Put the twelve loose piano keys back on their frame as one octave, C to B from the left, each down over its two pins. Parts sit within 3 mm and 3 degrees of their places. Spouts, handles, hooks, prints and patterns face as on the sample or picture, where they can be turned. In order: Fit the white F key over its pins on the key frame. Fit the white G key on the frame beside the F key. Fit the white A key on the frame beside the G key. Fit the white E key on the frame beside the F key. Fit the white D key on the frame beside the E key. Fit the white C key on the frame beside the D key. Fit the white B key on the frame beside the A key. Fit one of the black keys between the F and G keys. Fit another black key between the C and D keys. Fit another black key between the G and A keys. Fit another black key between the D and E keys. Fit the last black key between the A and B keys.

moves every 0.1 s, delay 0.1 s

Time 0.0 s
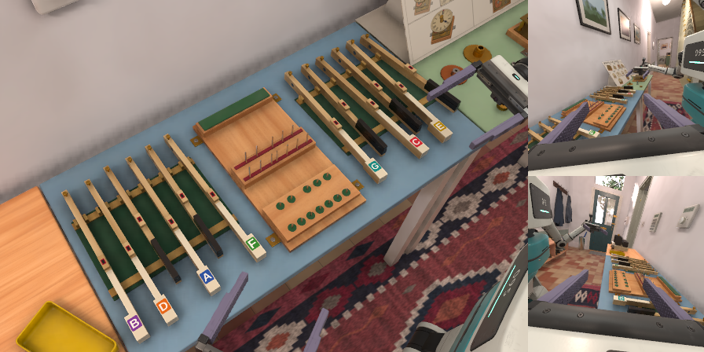C558 R595705413415518450449493585128e696712389 L507692316543510590590496457128e527733226

hold
B505500494
B517500480
B533499462
R499502502 B545498448
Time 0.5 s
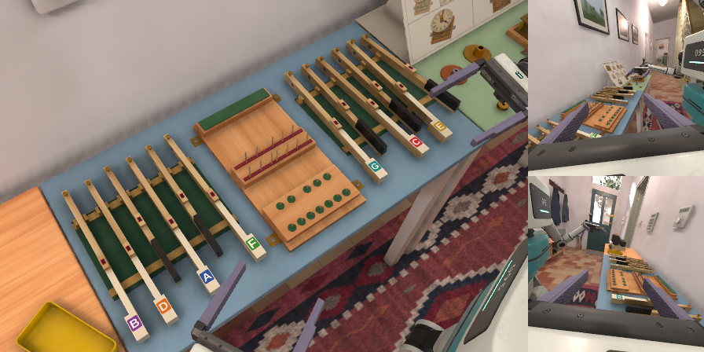C558 R596704417413518454452493588128e697712389 L505691323546510588589496454128e523733230

R500501502 L499501503 B549497443
B545498447
B536499458
B521499475
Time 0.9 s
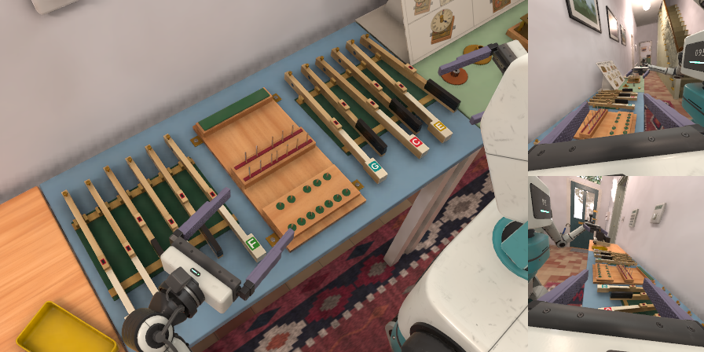C558 R602705433407518469467493594128e696712388 L496692355561511579580496440128e499733260

hold
R500499498 L501499497
hold
hold
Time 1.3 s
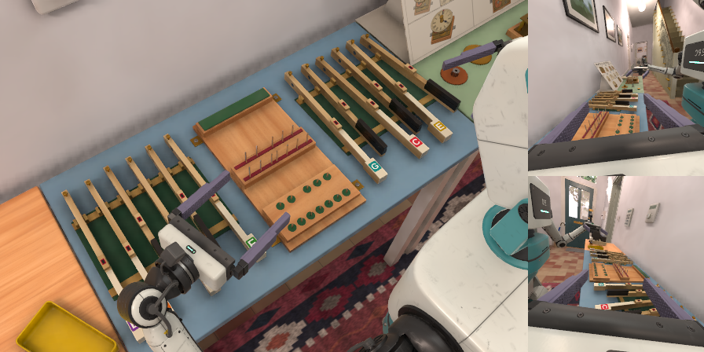C558 R603704435406518471470493595128e696712388 L495692360563510577578496437128e494733268

L500500501
hold
hold
hold
R498500500500500500460 L500500500500501499460
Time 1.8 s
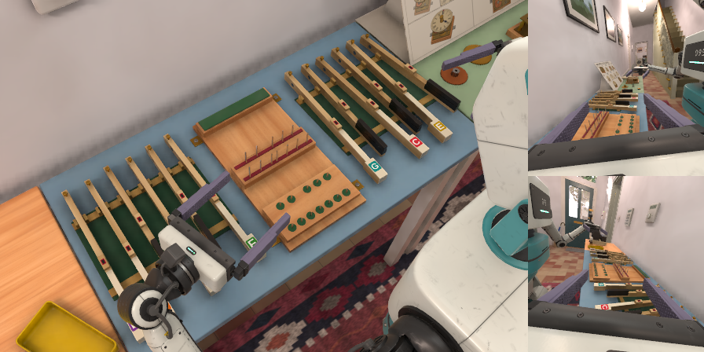C558 R603705435406518471470493595128e696712388 L495692360562510577578496438128e494733268

R496501500499501500460 L500500500500502498460
R490502502498502501460 L499499500501505496460
R484503503497504501460 L499498500501508494500
R478504503496505501460 L498496499502511491460
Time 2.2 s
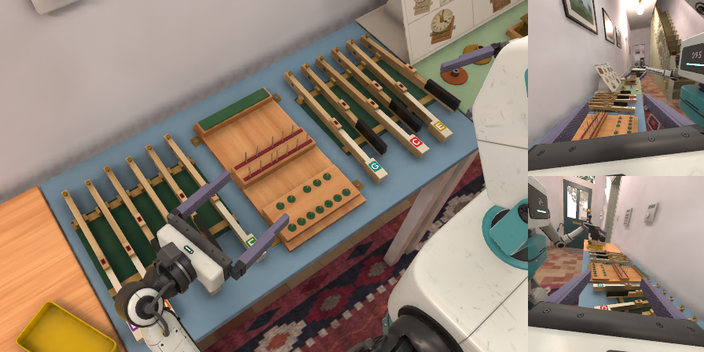C558 R601705435405517472471494596105e696713388 L495692360566508575575494434122e494733269

R474505503495506502460 L497494498502512488460
R472505504495507502464 L495492499502512486460
R472505505495508502500 L494491499502511485468
R473504505495508502500 L493489499502509484500
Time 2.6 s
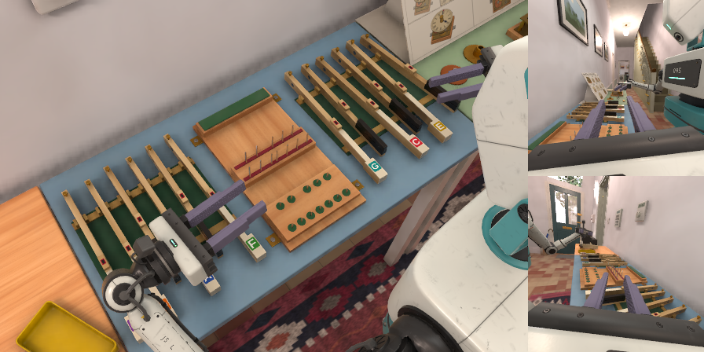C558 R591707436403513479478500598036e695715388 L494690359577496564563486424051e491732277

R474504504495507502500 L492487499501507483500
R475505504495507503500 L492486499501505482500
R476505504495508503500 L491486500501503482500
R478504504495508503500 L490485502500501482500
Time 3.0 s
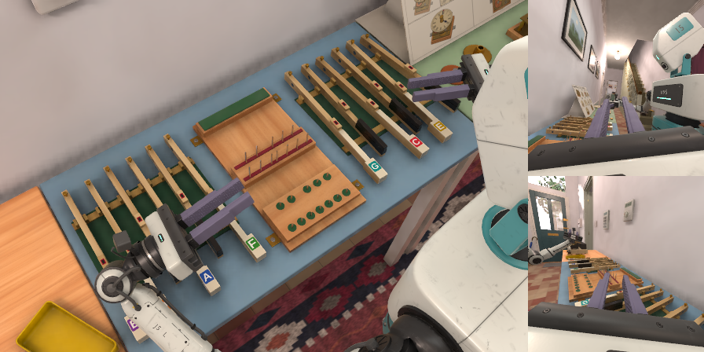C558 R578709438401508490490508599030e693717389 L490684359580471552545473415029e492733283

R479504504495508502500 L489485503499499481500
R480504504496508502500 L489486504499498481500
R481504503496508503500 L488488504498497482500
R483504503496508503500e498502501 L488489505497495482500
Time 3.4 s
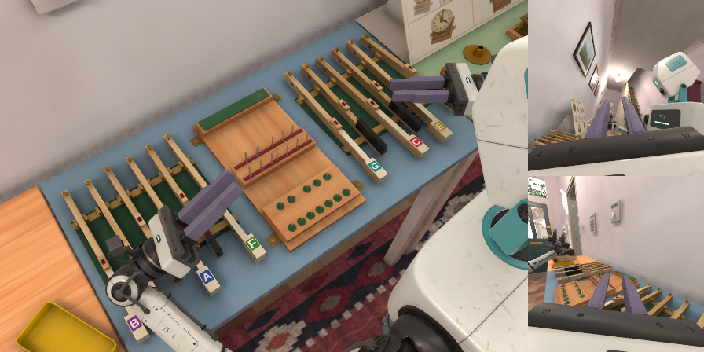C558 R569711440400505500501514599030e691719389 L486678360570452552537462415029e497737284

R484503503496508503500e499499503 L489490506497493483500
R486504503496508502500e499499504 L490492506497492483500
R488503502497507502500e499499504 L490495507495492484500
R490503502497507502500e499497505 L490498507494491485500
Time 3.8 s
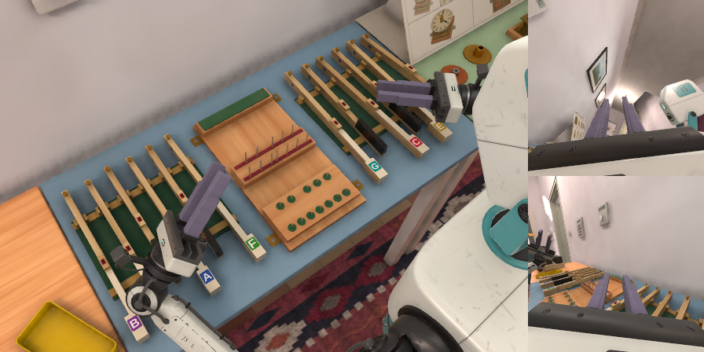C558 R561713441401501513513521597030e690720390 L481673362548436561532448421029e506743281

R491503501497506501500 L490499507494490485500
R492502501498506501500 L492502508493489486500
R493502501498506501500 L493504508492489488500
R495502501498505501500 L494507508491489489500e518504481
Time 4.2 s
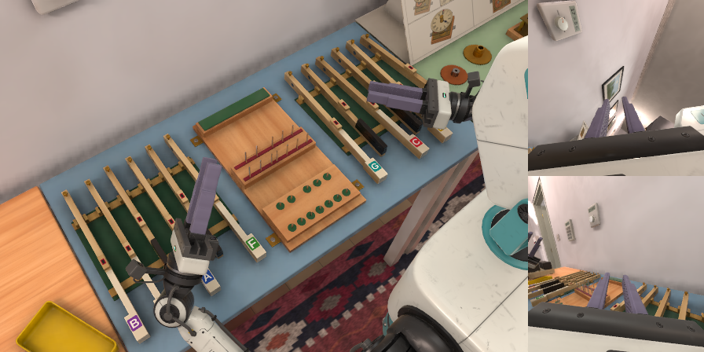C558 R556714442403499523522526594030e690717394 L476672366523435572529434431029e515746274

R496502501499505500500 L495510508489488490500e515501477
R496501500499505500500 L497513508488488492500e509497471
R496502500499504500500 L498515508488488494500e500491466
R496502500498504500500 L499517508487488496500e490485462
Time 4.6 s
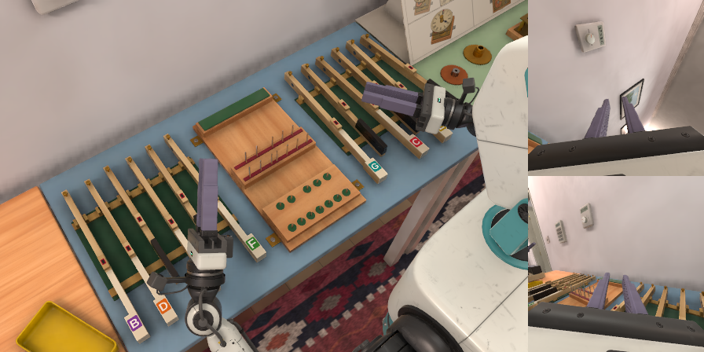C558 R554714442405499531529528591030e690711400 L474677369500446584529420448029e521747264

R497502500498505499500 L501517507487489498500e479476458
R497502500499506498500 L502515506488491499500
R497503500499506498500 L502514505490493500500
R497504500498506498500 L502513505490494501500
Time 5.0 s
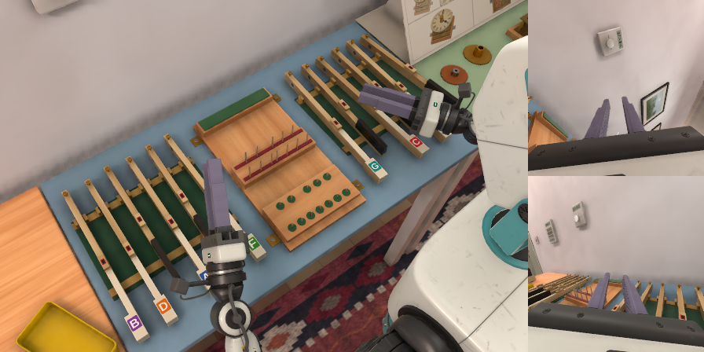C558 R553715442408500538537529588030e689704406 L475684373483463591532410470029e512736246

R497504501498506497500 L503513506490495502500
R497504500499505496500 L504516507488495504500
R497505500499505495500 L503519508485494506500
R497505500498506495500 L502521508484494507500
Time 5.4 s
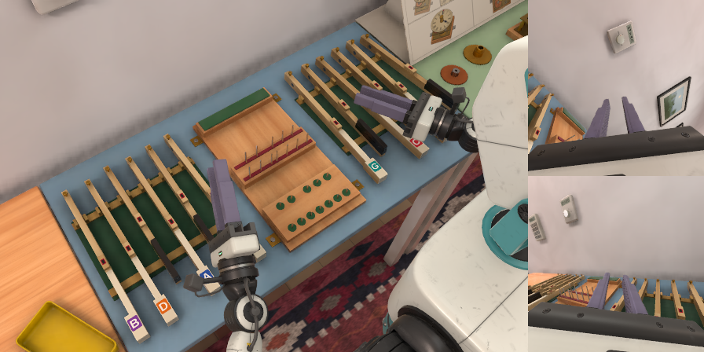C558 R551717442412505546546529584030e686704410 L477690375477477595537408487029e491711236

R496505500498506494500 L502521507484495507500
R496506499498505493500 L502520506485496507500
R496506500498505493500 L503519506485498508500
R495506500498505493500 L503520507485499508500
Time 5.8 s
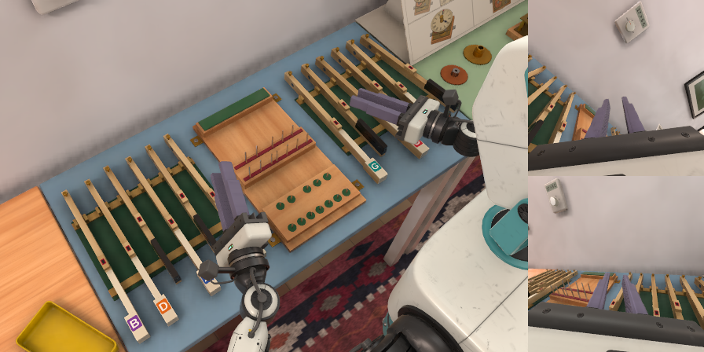C558 R550719442416513553554527579030e681706413 L477698378471495596546411509029e481698241

R495507500497505492500 L502520507485499509500
R495507500497505492500 L502520507485499510500
R495506500498505492500 L502520506484500510500
R495507499498505492500 L501520506484500510500
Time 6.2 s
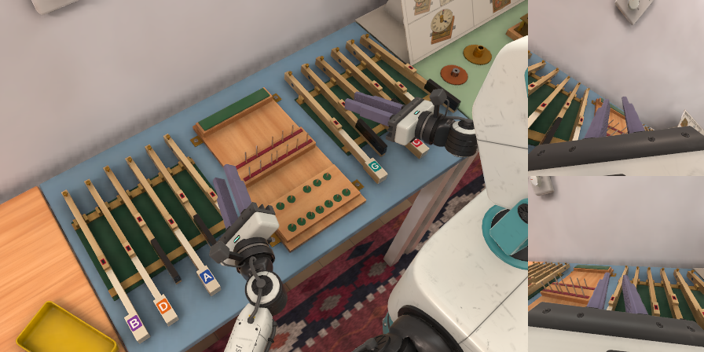C558 R548722442424526559564523573030e673711416 L478708381467515593557425532029e478698247

R495507500497505492500 L499519505484501510500
R495506500497504492500 L498519505484501510500
R495506500497504491500 L498518504484501510500
R495507500497504491500 L498518503484501510500
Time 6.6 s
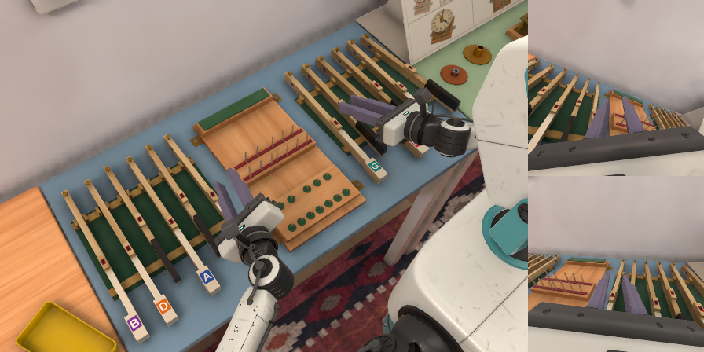C558 R546725442432537563572517568030e662716419 L478717384464532588568444548029e475700255

R495506500497504492500 L496517503484501510500
R495506499497505492500 L495517503484501510500
R495506499497504492500 L495516502485502510500
R495505499497504492500 L494515501485502510500
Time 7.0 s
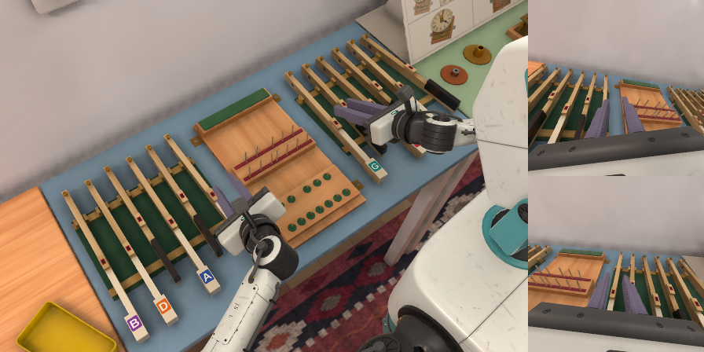C558 R544728442441547565577510563030e650719421 L477723385460545580575465557029e472702265

R496504499497504492500 L494514501485502509500
R496504499498504493500 L494512501486501508500
R497504499498503494500 L495509501489501507500
R498502500498502496500 L497506500494501504500
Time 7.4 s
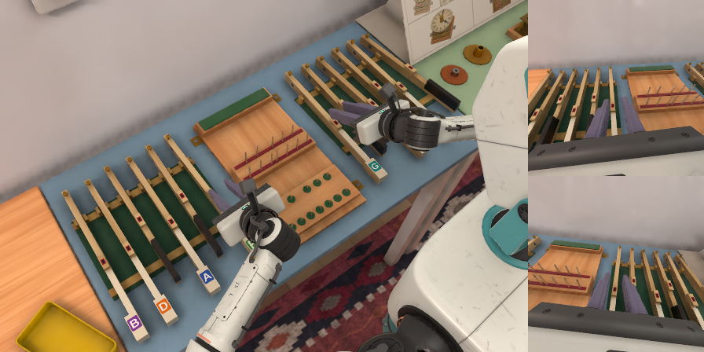C558 R542730441451557566582503557030e638720422 L474730386455557569580490560029e471702274

L498503499497500502500
R500500500
hold
hold
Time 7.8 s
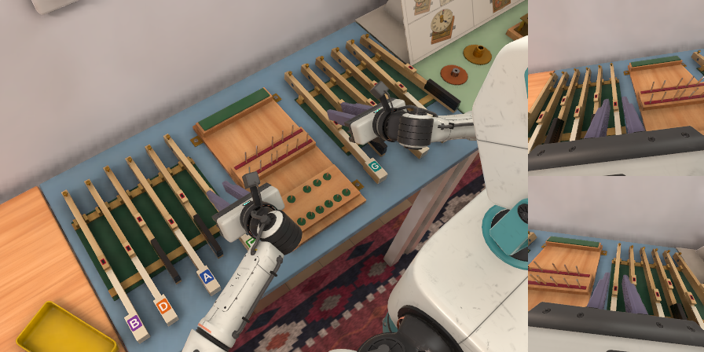C558 R541731441456560566583500555030e635719422 L473732385452560564580500560029e470702276

hold
L499503501
L497508502
L496513502
L496515502
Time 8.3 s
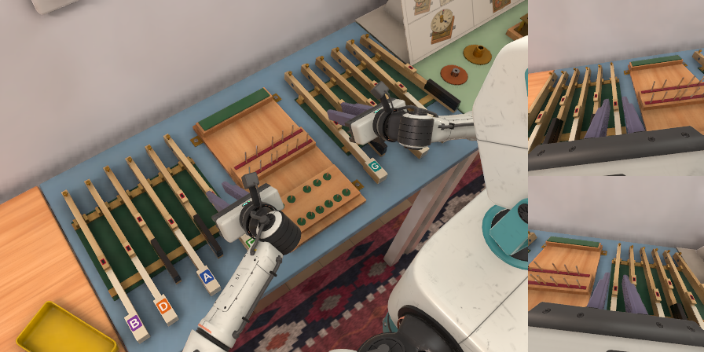C558 R541731441456560566583500555030e635719422 L472734386452560564580500560029e471703276

L497517501
L498517501
L499513501500499500500
L500509500
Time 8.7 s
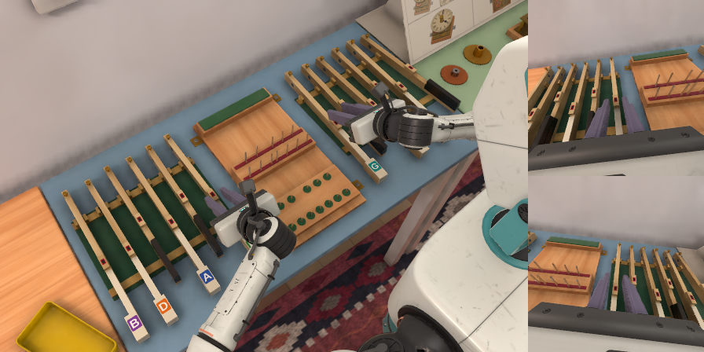C558 R541731441456560566583500555030e635719422 L471741386452560564580500560029e472705275

L500505500
hold
L500500500
hold
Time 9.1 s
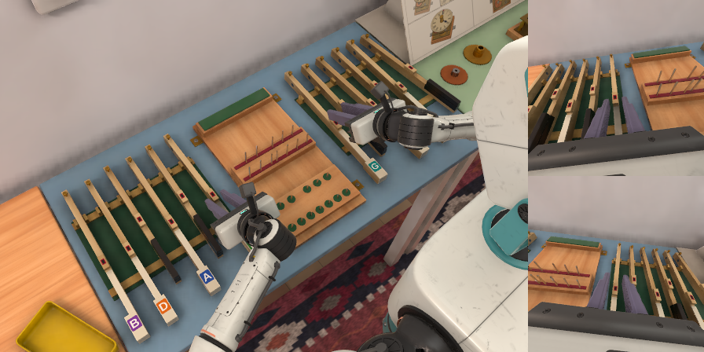C558 R541731441456560566583500555030e635719422 L471744387452560564580500560029e472706275

L500500500500500500471
hold
L500500500
hold
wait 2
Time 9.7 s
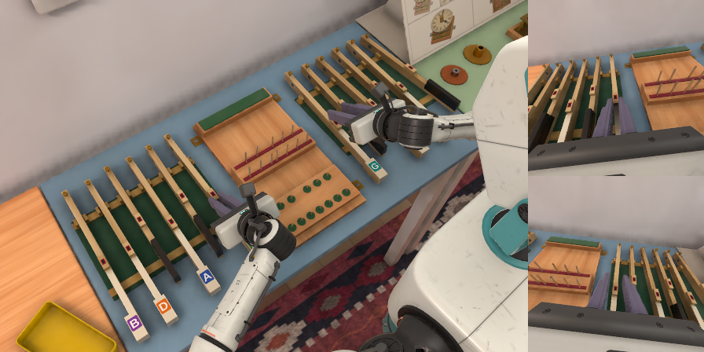C558 R541731441456560566583500555030e635719422 L471744387452560564580500560013e472706275

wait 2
L500493500
L500485500
L501476501
L504469502
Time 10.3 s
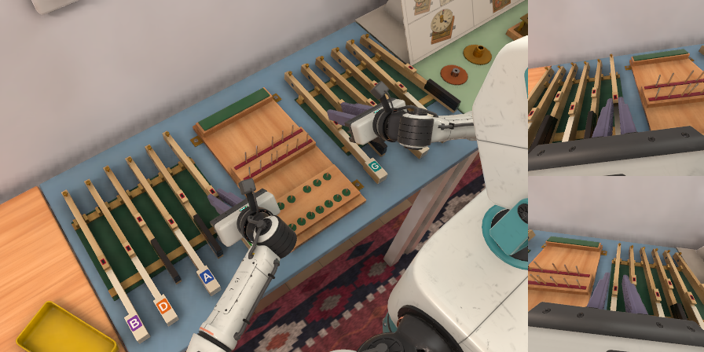C558 R541731441456560566583500555030e635719422 L471739387452560564580500560013e472705276

L511466508
L520467514500501500500
L531474520
L538482525
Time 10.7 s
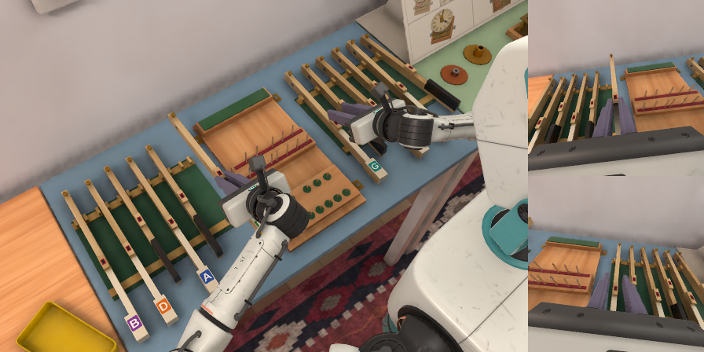C558 R541731441456560566583500555030e635719422 L477725391452560564580500560013e470702284

L541491528
R500501501 L542498528
R500503501500499500500 L541503527501501500500
R500506500 L538504524
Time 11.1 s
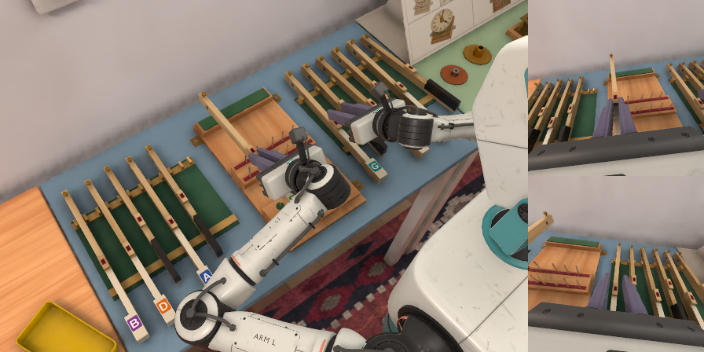C558 R541731441456560566583500556030e635719422 L496722403452560564580500560013e476704307

R500507500 L529505519
R500507500 L519505513500501500500
R500506500 L510505506
R500504500 L503503502
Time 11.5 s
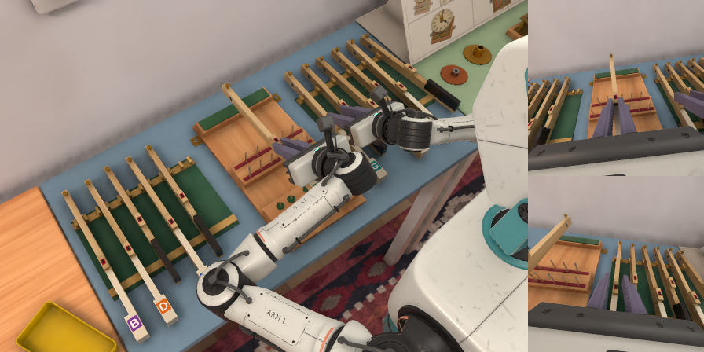C558 R541734441455560566583500556030e637720422 L507724411453560564581500559013e483705321

hold
L500501500
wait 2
R500500500
R500501500 L500501499
L500503499
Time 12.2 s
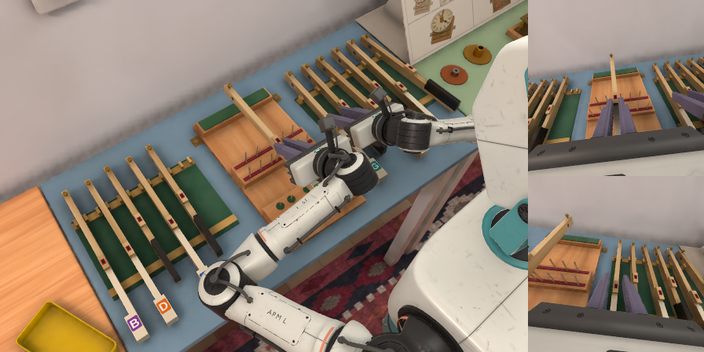C558 R541735441455560566583500556030e637720421 L507725411453560565581500559013e484706321

R500503501 L500505500
R500504502 L500506500
R500505502 L500506500
R500505502 L500506500
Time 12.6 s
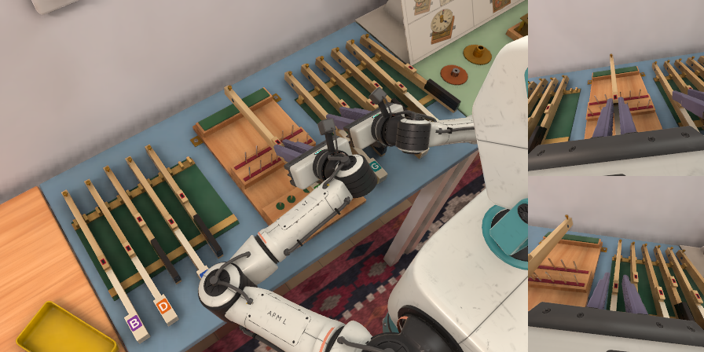C558 R541736442455560566583500556030e638721421 L507727411453560565581500559013e484707320

R500504502 L500505500
R499504502 L500505500
R499505501 L500505500
R500505501 L500506500
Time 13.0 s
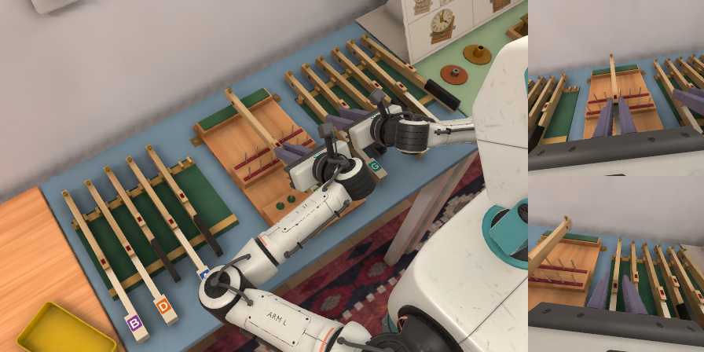C558 R541738443455560566583500556030e639721421 L507729411453560565581500559013e484708320

R500504502 L500506500
R500504502 L500506500
R500505501 L500505500
R500505500 L500505500
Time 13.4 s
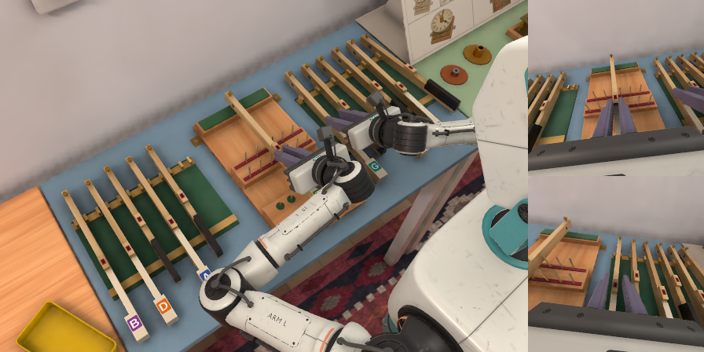C558 R540740443455560566583500556030e639721421 L507732411453560565581500559013e484709319

R500504500 L500505500
R500504500 L500506500
R500503500 L500506500
R500502500 L500505500
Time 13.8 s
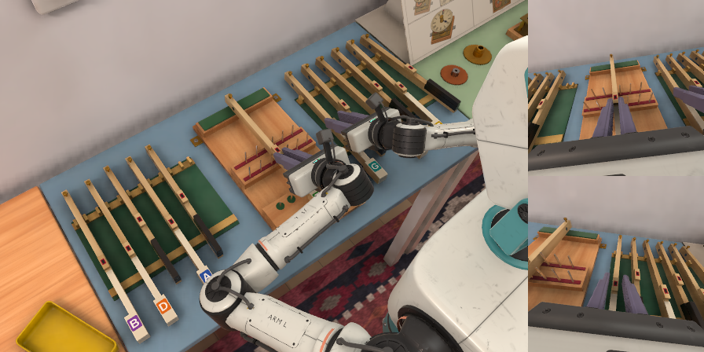C558 R540742443455560566583500556030e640722420 L507735411453560565581500559013e484710318

L500504500
hold
hold
hold
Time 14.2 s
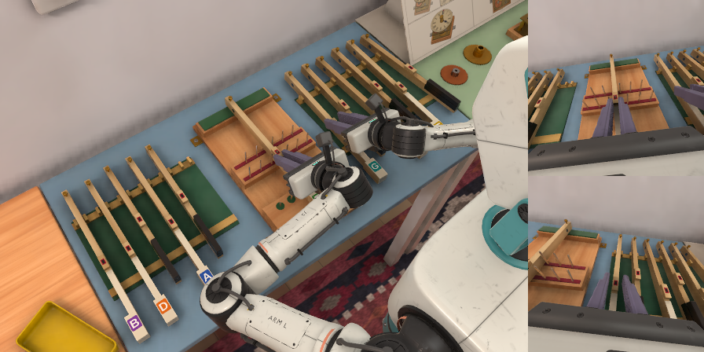C558 R540743443455560566583500556030e640722420 L507736411453560565581500559013e484711318

R501500500500500499470 L500500500500500500510
L500500500500500500504
hold
hold
hold
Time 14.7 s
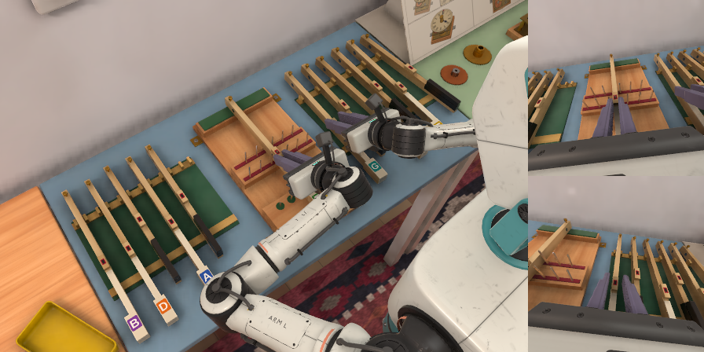C558 R541743443456561566583499556030e640722420 L507736411453560565581500559013e484711318

hold
hold
hold
R499494500 L501494500
R499486500 L501487500
